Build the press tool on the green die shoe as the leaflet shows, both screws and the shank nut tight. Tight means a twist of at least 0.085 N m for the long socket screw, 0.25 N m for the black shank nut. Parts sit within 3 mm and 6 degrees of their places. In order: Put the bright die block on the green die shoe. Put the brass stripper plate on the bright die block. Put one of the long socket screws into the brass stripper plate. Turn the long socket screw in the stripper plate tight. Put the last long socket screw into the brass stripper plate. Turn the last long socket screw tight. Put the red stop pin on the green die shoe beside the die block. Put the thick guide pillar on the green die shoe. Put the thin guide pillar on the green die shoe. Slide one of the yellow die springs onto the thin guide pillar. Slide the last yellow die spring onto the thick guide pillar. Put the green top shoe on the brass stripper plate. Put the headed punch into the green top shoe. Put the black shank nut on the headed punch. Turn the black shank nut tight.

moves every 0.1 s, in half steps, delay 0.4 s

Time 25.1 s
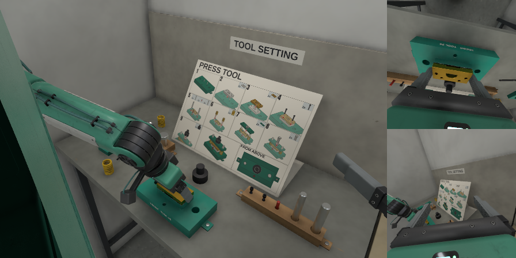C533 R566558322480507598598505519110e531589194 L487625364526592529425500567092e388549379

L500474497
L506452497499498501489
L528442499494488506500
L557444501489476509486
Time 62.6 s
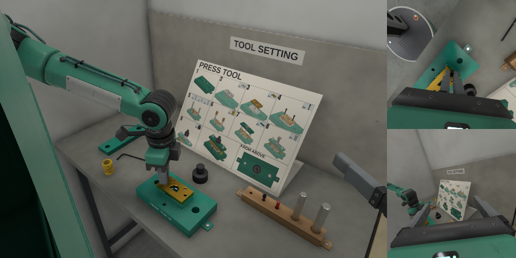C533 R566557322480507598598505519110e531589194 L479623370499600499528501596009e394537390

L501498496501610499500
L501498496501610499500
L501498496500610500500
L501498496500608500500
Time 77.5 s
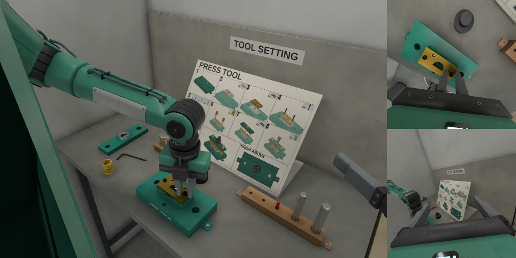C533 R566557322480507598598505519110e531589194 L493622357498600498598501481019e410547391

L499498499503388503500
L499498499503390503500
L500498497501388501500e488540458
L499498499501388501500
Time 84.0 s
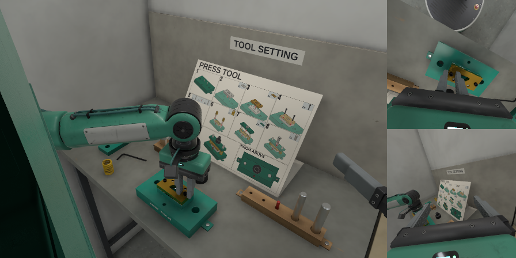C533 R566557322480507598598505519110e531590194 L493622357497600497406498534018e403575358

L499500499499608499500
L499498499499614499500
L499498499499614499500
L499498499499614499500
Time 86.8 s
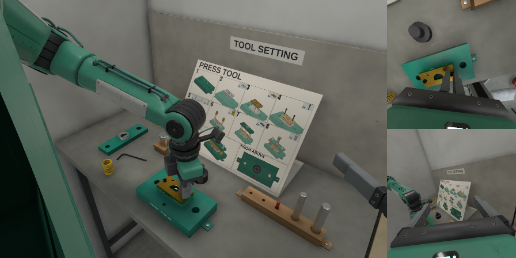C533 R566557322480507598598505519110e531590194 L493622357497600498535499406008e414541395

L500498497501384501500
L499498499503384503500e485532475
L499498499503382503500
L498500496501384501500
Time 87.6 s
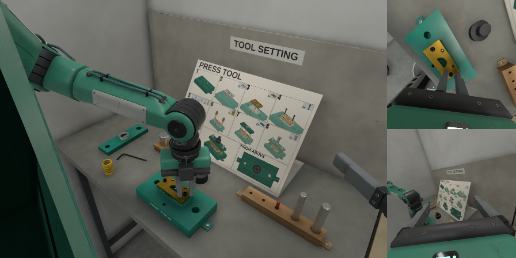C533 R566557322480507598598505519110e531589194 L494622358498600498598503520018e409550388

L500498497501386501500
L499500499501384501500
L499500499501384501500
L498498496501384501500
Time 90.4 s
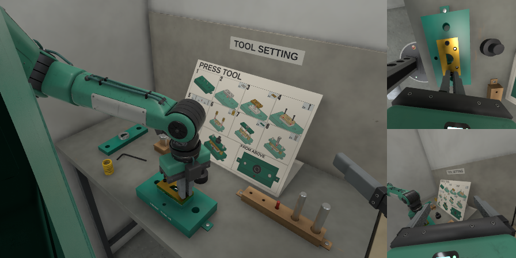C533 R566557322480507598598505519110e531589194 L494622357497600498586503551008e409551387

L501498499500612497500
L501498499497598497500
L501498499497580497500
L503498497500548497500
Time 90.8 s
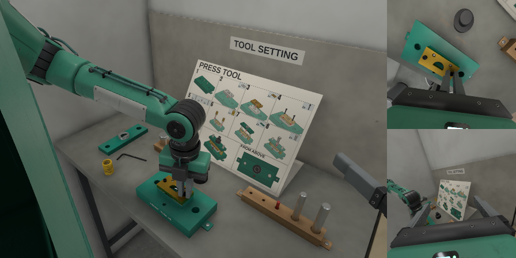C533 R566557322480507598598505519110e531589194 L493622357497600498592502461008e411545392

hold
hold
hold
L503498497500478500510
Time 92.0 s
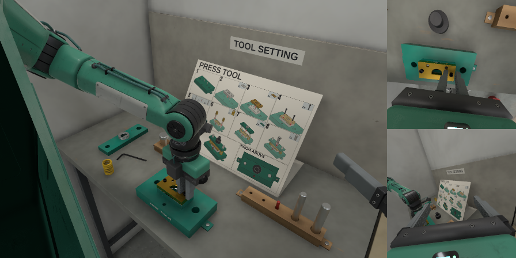C533 R566558322480507598598505519110e531589194 L494622358497600498571501430018e412543394

L499498499501384501500
L499498499502384504500
L500498497502384504500
L500498497501384501500
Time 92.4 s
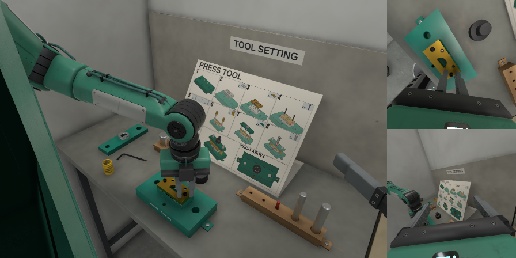C533 R566558322480507598598505519110e531590194 L494622357498600498598502519018e409549389

L498500496501384501500
L499498499503384503500
L499498499503384503500e492546448
L500498497501386501500
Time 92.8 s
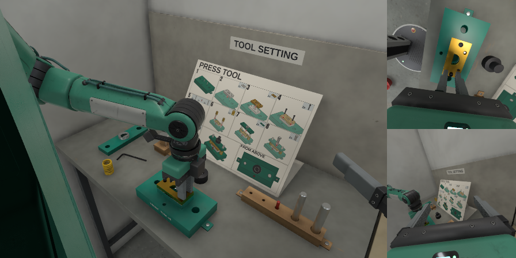C533 R566557322480507598598505519110e531590194 L493622358497600498549503587018e406556383

L498500496501386501500
L499500499503386503500
L499498499503386503482
L499498499503398503500
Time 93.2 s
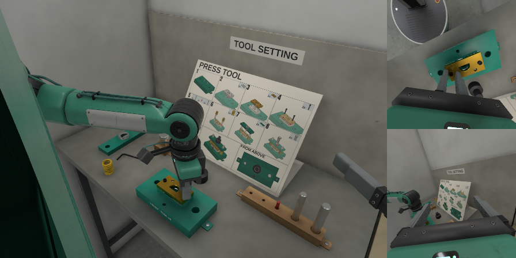C533 R566557322480507598598505519110e531589194 L493622358498600498465501594018e403564374

L500500497501422501500
L499500499500484500500
L499500499500548500500
L499498499499590499500
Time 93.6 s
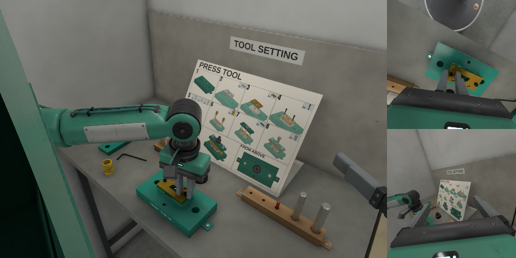C533 R566557322480507598598505519110e531589194 L493622357498600498406499535011e402574359

L499498499499608499500
L499498499500614497500
L499498499500616497500
L499498499499614499500
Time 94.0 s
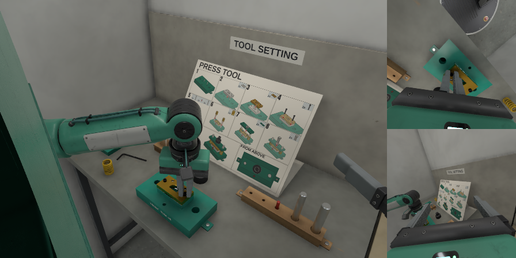C533 R566557322480507598598505519110e531589194 L494622357497600498402498519009e403576356

L499498499499614499500
L499498499499616499500
L499498499499618499500
L499498499499614499500
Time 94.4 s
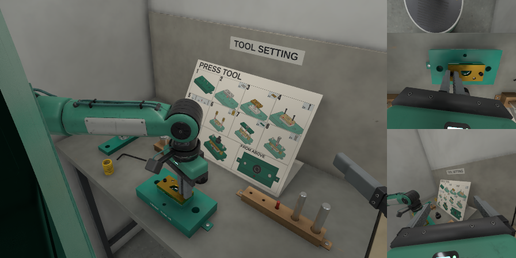C533 R566557322480507598598505519110e531589194 L494622357498600498438500579009e403566370

L499498499499614499500
L499498499499614499500
L499498499500614497500
L500498500498614496500
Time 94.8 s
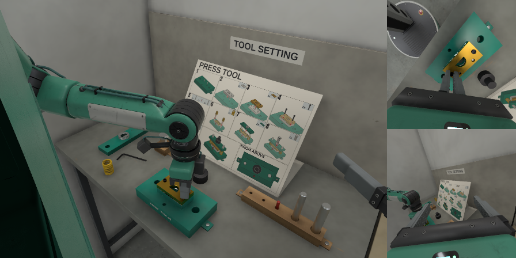C533 R566557322480507598598505519110e531589194 L494622357498600498529503596009e405557381

L500498500499614499500
L500498500499614499500
L501498499500612497500
L501498499498612496500
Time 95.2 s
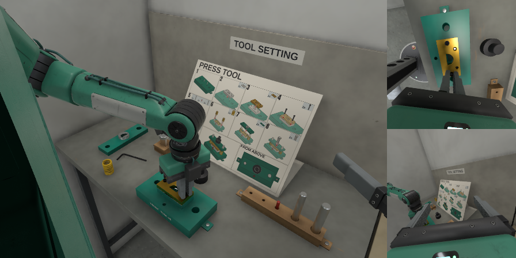C533 R566557322480507598598505519110e531589194 L493622357497600498591503542009e408550388

L501498499498612496500
L501498499500600497500
L501498499500582497500
L503498497499548499500
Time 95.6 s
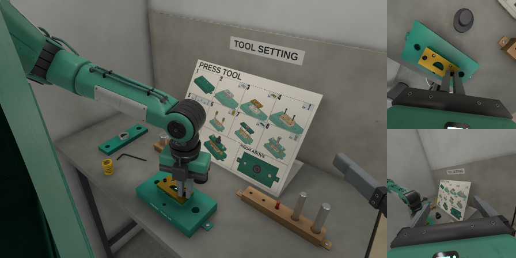C533 R566557322480507598598505519110e531589194 L493622357497600498592502460009e412545392

L503498497499516499500
hold
hold
L503498497501478499510
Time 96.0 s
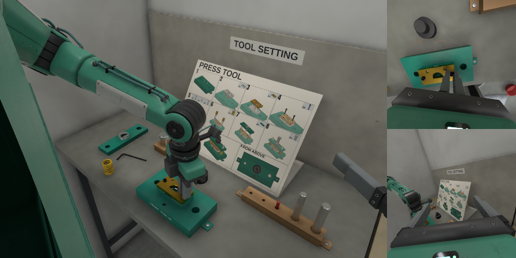C533 R566557322480507598598505519110e531589194 L493622357497600498541499409009e414541395

L503498497501452499500
L500498497501420501500
L499498499501396501500
L497498497501386501500
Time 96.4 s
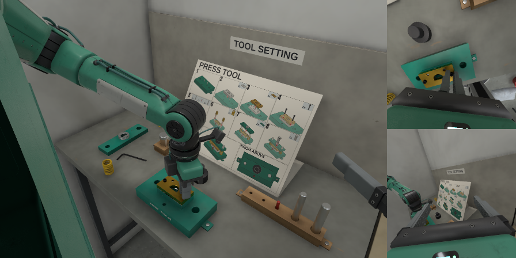C533 R566557322480507598598505519110e531589194 L493622357497600498534499406009e414540396

L497498497501384501500
L499500499501384501500
L500500497503384503500
L500498497502384504500
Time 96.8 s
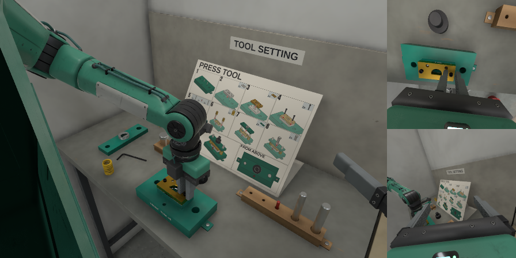C533 R566557322480507598598505519110e531589194 L494622358498600498578501438019e412543394

L500498497501384501500e487534471
L499498499501384501500
L497498497501384501500
L499498499503384503500
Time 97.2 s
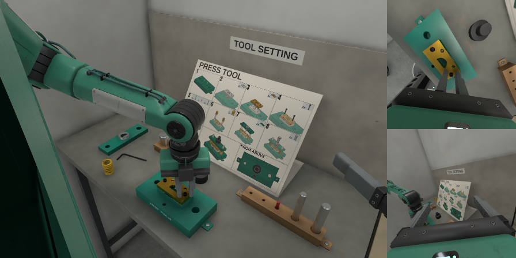C533 R566557322480507598598505519110e531589194 L494622358498600498598503519019e409548389

L499500499503382503500
L500500497501384501500
L500498497501384501500
L499498499501384501500
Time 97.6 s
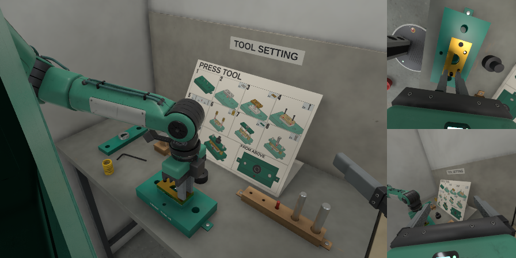C533 R566557322480507598598505519110e531589194 L493622357498600498549503587019e406555383

L499498499503382503500
L500498497503384503500
L500500497501388501481
L499500499501398501500
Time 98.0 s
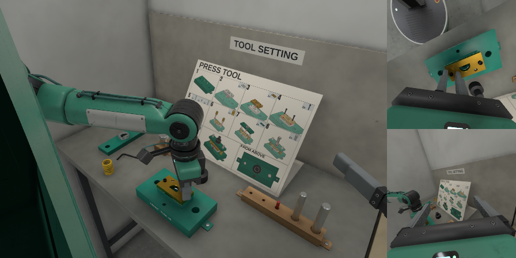C533 R566557322480507598598505519110e531589194 L494622357498600498466501594019e403563374

L497498497501422501500
L499498499501484501500
L499498499500548500500
L500498497499590499500
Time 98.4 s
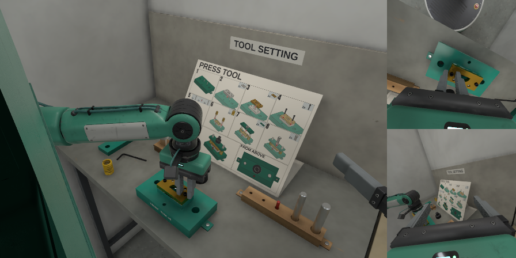C533 R566557322480507598598505519110e531589194 L494622357498600498410499544019e402573361

L500498497499608499500
L499498499499614499500
L499498499497614497500
L499498499497614497500
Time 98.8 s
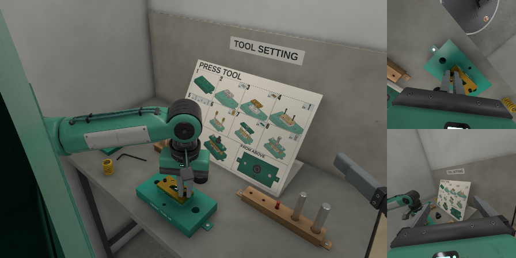C533 R566557322480507598598505519110e531589194 L494622357498600498402498519009e403575357

L499498499500614497500
L499498499500612497500
L499498499499614499500
L499498499499614499500
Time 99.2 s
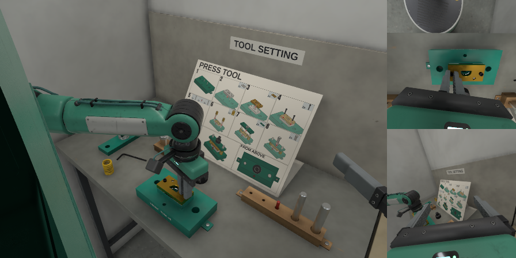C533 R566558322480507598598505519110e531589194 L494622357497600498447501585009e403566372

L499498499499612499500
L499498499500612497500
L499498499500614497500
L500498500499614499500
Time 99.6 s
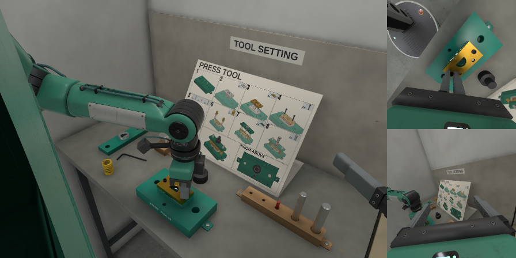C533 R566557322480507598598505519110e531589194 L494622357498600498529503596009e406557381

L500498500499614499500
L500498500500614497500
L501498499498612496500
L501498499498614496500
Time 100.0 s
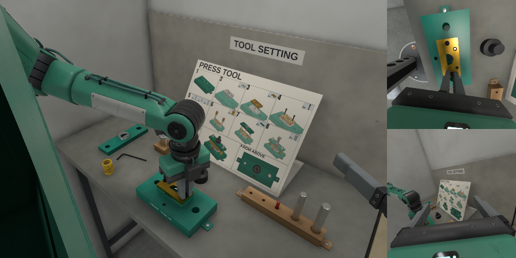C533 R566557322480507598598505519110e531589194 L493623357498600498586503552009e409550388

L501498499498612496500
L501498499500598497500
L501498499500580497500
L501498499499548499500
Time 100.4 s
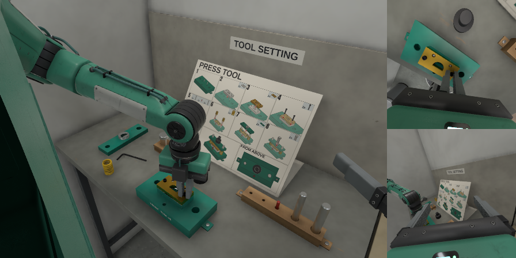C533 R566557322480507598598505519110e531589194 L493623357497600498592502460009e412545393

L503498497499518499500
hold
hold
L503498497501478499510
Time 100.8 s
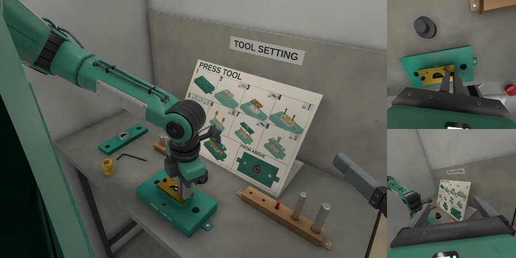C533 R566557322480507598598505519110e531589194 L493623357497600498542499409009e414540396

L503498497501452499500
L500498497501420501500
L499498499501396501500
L499498499501384501500
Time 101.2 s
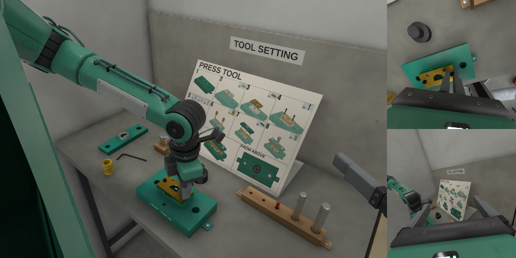C533 R566557322480507598598505519110e531589194 L493623357497600498534499406009e414540396

L500498497501384501500
L500498497503384503500
L499498499503384503500
L499498499501384501500
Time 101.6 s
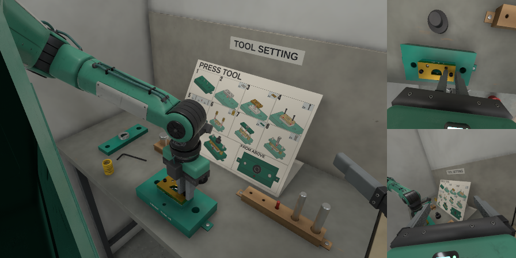C533 R566557322480507598598505519110e531589194 L494623358498600498578501437019e413543394

L498498496501384501500e484534471
L497498497501384501500
L499500499501384501500
L499500499500384503500
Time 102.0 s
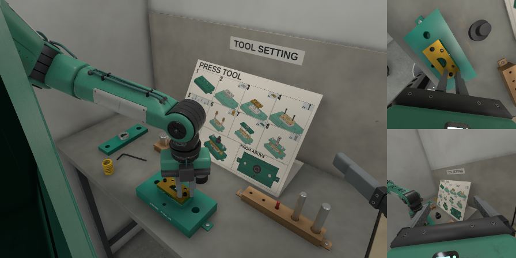C533 R566558322480507598598505519110e531589194 L494622358498600498598503519019e410548390

L500498497502384504500
L500498497503384503500
L500498497503386503500
L499498499501384501500
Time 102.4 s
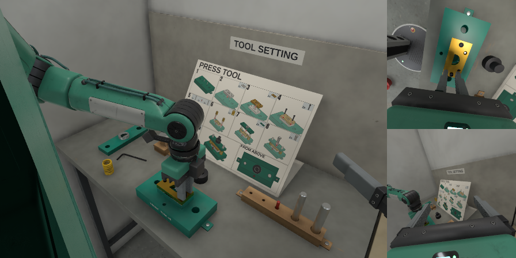C533 R566557322480507598598505519110e531589194 L493622357498600498549503587019e406555383

L499498499501384501500
L499500499503384503500
L499500499503388503481
L500498497501400501500
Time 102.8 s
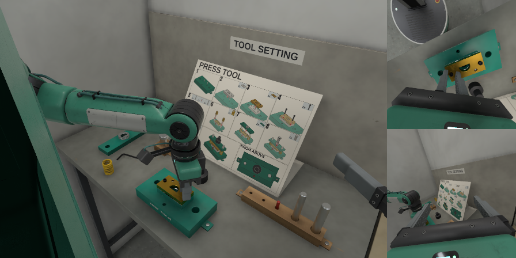C533 R566558322480507598598505519110e531589194 L493622357497600498465501594019e404563375

L500498497501422501500
L499498499501484501500
L499498499501548499500
L499498499500590497500
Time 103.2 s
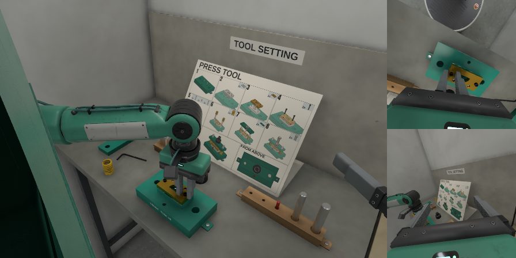C533 R566557322480507598598505519110e531589194 L493623357498600497406499535011e402573362

L499498499499608499500
L499498499499614499500
L499498499499614499500
L499498499499616499500
